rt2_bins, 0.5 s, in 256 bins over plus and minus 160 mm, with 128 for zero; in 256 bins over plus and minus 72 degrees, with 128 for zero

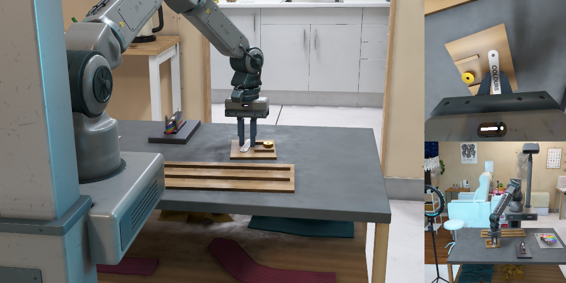R 616 -240 20, -1 -1 -100, 9 100 -1, 19. Base. Camera -912 -427 508, 94 17 -30, 18 -98 -2

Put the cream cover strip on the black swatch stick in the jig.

0 139 156 170 128 128 90 231 128 128 128
